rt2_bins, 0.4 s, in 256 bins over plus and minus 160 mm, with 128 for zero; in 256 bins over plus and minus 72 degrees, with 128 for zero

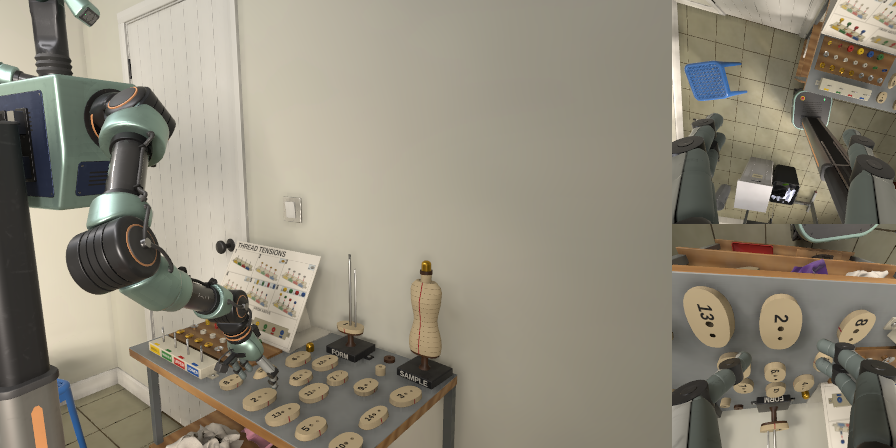R 253 -341 65, 44 5 -90, 5 99 8, 71, tips 0 -45 145, 12 44 147, -12 43 147. L 313 327 527, 0 0 -100, 0 -100 0, 126, tips 0 75 145, 12 -74 147, -12 -74 147. Base. Camera -498 -995 591, 85 50 -16, 50 -87 -2

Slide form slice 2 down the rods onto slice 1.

0 128 129 104 129 129 127 110 128 128 128 128 128 128 128 128 128 128 128 128 128 128 128 0 128 128 128 128 128 128 128 128 128 128 128 128
